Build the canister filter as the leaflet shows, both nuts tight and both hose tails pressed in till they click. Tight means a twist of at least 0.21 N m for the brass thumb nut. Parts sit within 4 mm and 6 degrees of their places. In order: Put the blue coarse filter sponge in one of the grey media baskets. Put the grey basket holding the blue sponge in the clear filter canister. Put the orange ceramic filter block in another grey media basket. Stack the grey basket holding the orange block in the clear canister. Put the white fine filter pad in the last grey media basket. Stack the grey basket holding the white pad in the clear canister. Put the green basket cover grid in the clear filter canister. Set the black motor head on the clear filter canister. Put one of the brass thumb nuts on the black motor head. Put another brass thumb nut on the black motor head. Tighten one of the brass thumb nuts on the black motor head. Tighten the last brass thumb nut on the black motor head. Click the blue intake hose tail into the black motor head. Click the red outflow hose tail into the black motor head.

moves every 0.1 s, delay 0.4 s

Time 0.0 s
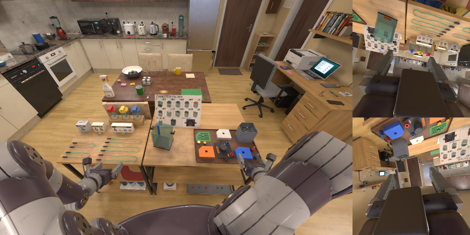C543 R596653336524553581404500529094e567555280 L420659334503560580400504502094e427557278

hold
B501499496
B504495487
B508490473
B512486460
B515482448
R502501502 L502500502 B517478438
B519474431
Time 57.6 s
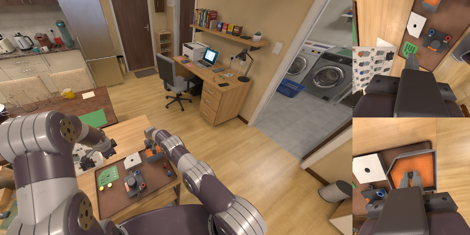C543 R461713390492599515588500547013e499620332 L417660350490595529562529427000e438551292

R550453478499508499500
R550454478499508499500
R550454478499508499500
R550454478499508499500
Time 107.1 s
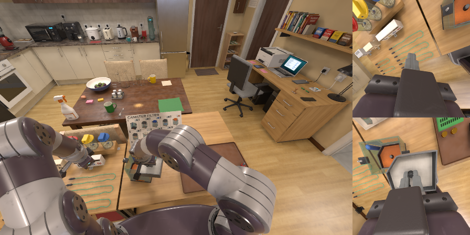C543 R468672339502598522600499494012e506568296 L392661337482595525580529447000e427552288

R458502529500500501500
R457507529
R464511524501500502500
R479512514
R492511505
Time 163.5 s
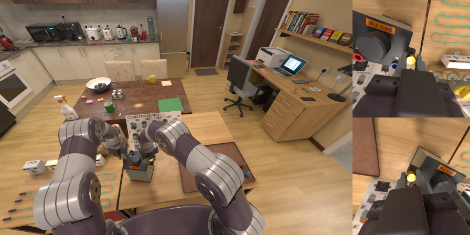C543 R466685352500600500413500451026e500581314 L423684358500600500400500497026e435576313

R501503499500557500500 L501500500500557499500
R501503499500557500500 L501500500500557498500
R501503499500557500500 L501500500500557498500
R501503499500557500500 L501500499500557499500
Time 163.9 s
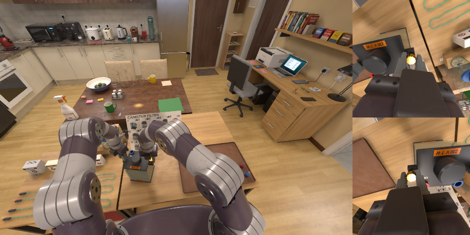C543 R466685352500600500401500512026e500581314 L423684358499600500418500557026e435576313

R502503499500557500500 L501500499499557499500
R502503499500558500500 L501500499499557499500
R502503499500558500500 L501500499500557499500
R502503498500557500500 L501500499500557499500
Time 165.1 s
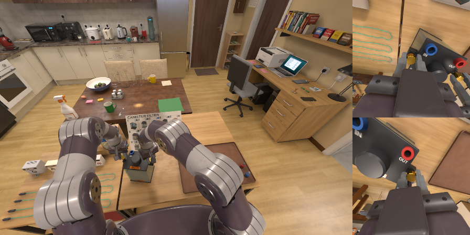C543 R466685352500600500586500550026e500580314 L423684358500600500600500504026e435575313

R501503497500557500500 L499499498499556499500
R501503498500557500500 L499499498499556499500
R501503498500557500500 L499499499500557499500
R500502498500557500500 L499499499500557499500
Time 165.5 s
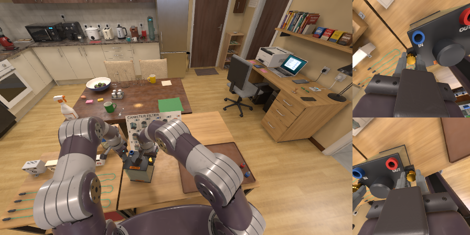C543 R466685352500600500592500460026e500580314 L423684358500600501563501422026e435575313

R500502498500557501500 L499499499500556500500
R500502498500558501500 L499499499500556500500
R500502498500557500500e501505499 L499499499500556499500e500500502
R500502498500553500500 L499499500500553499500
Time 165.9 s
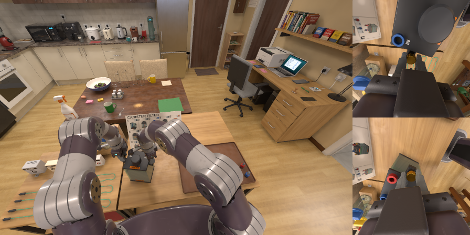C543 R466685352500600500533500406026e500580314 L423684358500600500485500401026e435575313

R500502498500534500500 L499499500500534500500
R500502499500514500500
hold
L499499500500500500500
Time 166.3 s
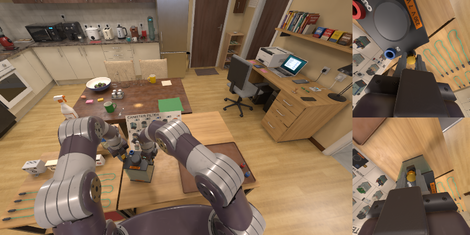C543 R466685352500600500454500411026e501580314 L423684358500600500418500442026e435574313

hold
hold
R500502499500500500511 L499499500500499500511
hold
R500502499
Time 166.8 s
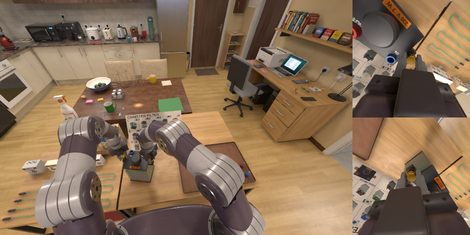C543 R466685352500600500444500417026e500580314 L423684358500600500412500453026e435574314

hold
R502499498500496501500 L502499498501496500500
R502498499500477500500 L502499499500477501500
R501499499500456500500 L501499499500456501500
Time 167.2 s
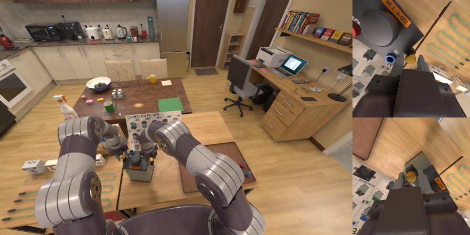C543 R466686352500600500444500417037e501581314 L423684358500600500412500452037e435574313

R501499499500446500500 L501499500500446501500
R501499499500444500500 L501499499500444501500
R501499499500444500500 L501499499500444501500
R501500499500444500500 L501499499500444501500
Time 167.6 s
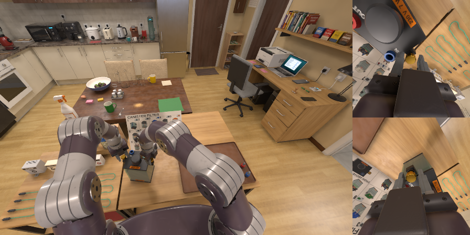C543 R466686352500600500474500403037e501581314 L423684358500600500432500426037e435574313

R501499499500444501500 L501499499500444501500
R501499499500444501500 L501499499500444501500
R501499499500444500500 L501499499500443501500
R501499500500443500500 L501499499500443501500
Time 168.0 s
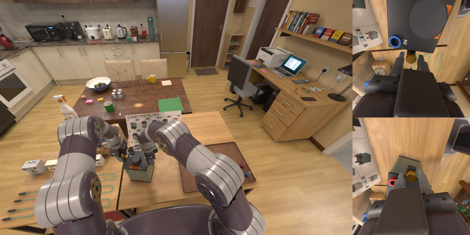C543 R466686351500600500553500415037e501581314 L423684358500600500508500400037e435574313

R501499500500443500500 L501499499500444501500
R502500499500444500500 L502499499500444500500
R501500499500444500500 L502499499500443500500
R501499499500444500500 L501499499500444501500
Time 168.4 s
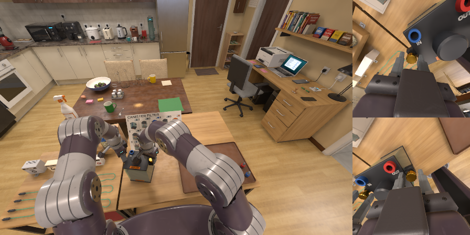C543 R466686352500600500598500482037e501580314 L423684358500600500579500439037e435574313

R501499499501443500500 L501499499500444501500
R501499499501443500500 L501499499500444501500
R501499499500444500500 L501499499500444501500
R501499499500444500500 L501499499500444501500
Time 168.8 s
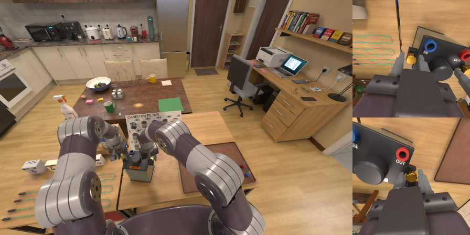C543 R466686352500600500580500560037e501581314 L423684357500600500598500517037e435574313

R501499500500444500500 L501499499500443501500
R501499499500444500500 L501499499500443501500
R501499499500444500500 L501499500500444501500
R501499499500443500500 L501498500500444501500
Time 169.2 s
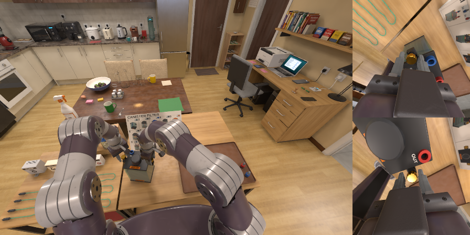C543 R466686351500600500519500598037e501580314 L423684357500600500562500578037e435574313

R501499499500443500500 L501498499501444501500
R502499499500444500500 L501499499501444501500
R502499499500444501500 L501499499500443501500
R501499499500444501500 L501499499500443501500
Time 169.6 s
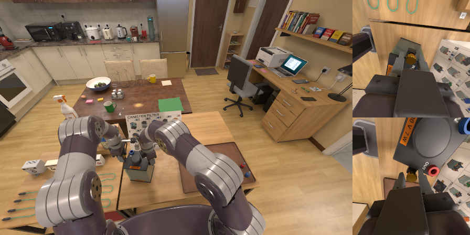C543 R466686352500600500432501574037e500580314 L423684358500600499474501597037e435574313

R501500499501444500500 L502499499500444501500
R501500499501447500500 L502499499500448501500
R501499499500466500500 L501499499500466500500
hold
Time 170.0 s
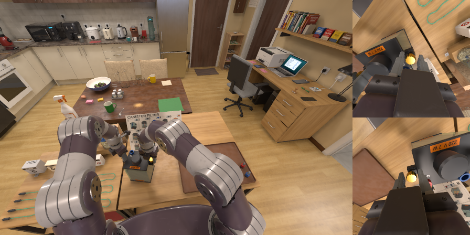C543 R466686351500600500400500500037e501580314 L423684358500600500411500546037e435574313

R501499500500498500500
R501499499500500500463 L501499499500500501463
R501499499
hold
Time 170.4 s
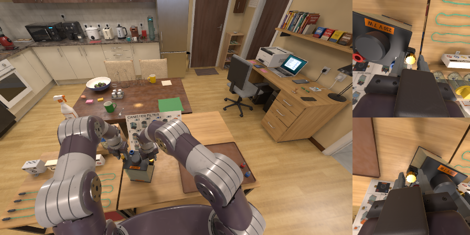C543 R466686351500600500412500452037e500580314 L423684357501600500400501497037e435574313

hold
R500498499500504500500 L500499499500504500500
R501498499500523500500 L500499499500524500500
R501499499500544501500 L500499499500544499500
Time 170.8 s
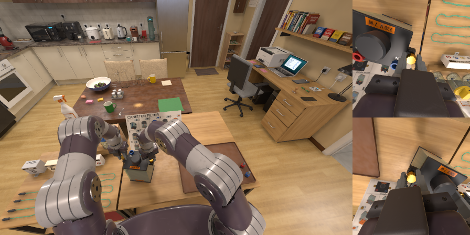C543 R466686351500600500413500451026e500580314 L423684357500600500400500497026e435574313

R501499499500554500500 L500499499500554499500
R501498499500556500500 L500499499500557499500
R501498499500557500500 L500499499500557499500
R501498499500557500500 L500499499500557499500
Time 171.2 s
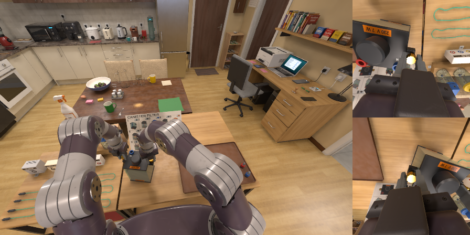C543 R466686351500600500404500472026e500580314 L423684357500600500402500519026e435574313

R502499499500556500500 L500499499500557499500
R502498499500556500500 L500498499499557499500
R502498499500557500500 L500498499499557499500
R501498499500557500500 L500498500500558499500
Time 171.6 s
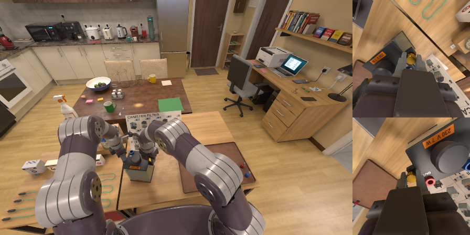C543 R466686351500600500415500552026e500580314 L423684357500600500447500585026e435574313

R502498499500556500500 L500498499500557499500
R502498499499556500500 L500498500500557500500
R502498499499557500500 L500498499500557500500
R502498498500557500500 L500498499500557500500
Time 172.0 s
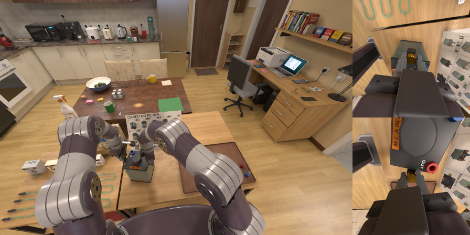C543 R466686351500600500481500598026e500580314 L423684357500600500527500596026e435574313

R502498498500557500500 L500498499500558499500
R501498498499557500500 L499498499500558499500
R501498499499556500500 L499498499500557499500
R501498498500556501500 L499498499500557499500
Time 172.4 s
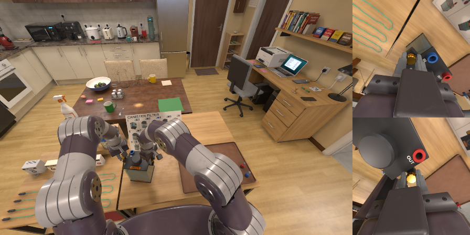C543 R466686351500600500567500574026e500580314 L423684357500600500593500536026e435574313

R501498498500557501500 L500498499500557500500
R501499498500557501500 L500498499500557500500
R501499499500556501500 L500498499500557499500
R500498499500556501500 L499498499500557499500
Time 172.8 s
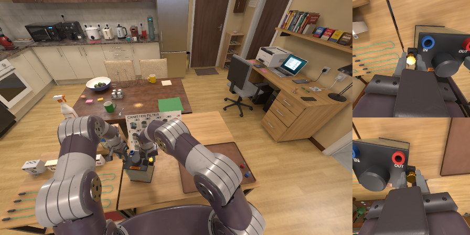C543 R466686351501600500599499511026e500580314 L423684357500600500593500464026e435574313

R500498499500557501500 L499498499500557499500
R500498499500556501500 L499498499500557499500
R500499499500556501500 L500497499500557500500
R500499500500556500500 L500497500500557500500
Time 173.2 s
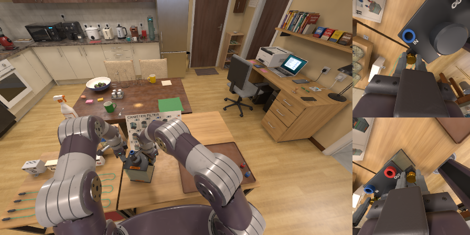C543 R466686351500600500575500434026e500580314 L423684357500600500537500407026e435574313

R500499500500556500500 L500497500499557500500
R500499500500553500500 L500498499499553500500
R500499500500534500500 L500498499500534500500
R500499499500513500500
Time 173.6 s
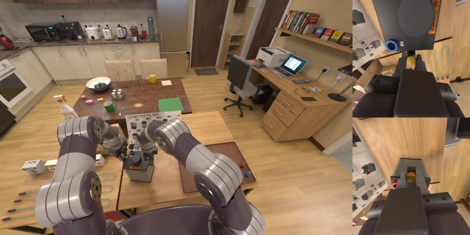C543 R466686351500600500491500400026e500580314 L423684357500600501447501415026e435574313

L500498499499502500500
hold
hold
R500499500500499501511 L500498499500499500511
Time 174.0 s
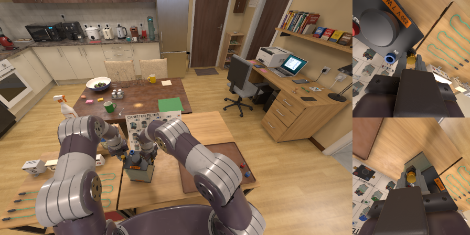C543 R466686352500600500444500417026e500580314 L423684358500600501412500452026e435574314

hold
hold
hold
R501499499500496500500 L501499499500497500500
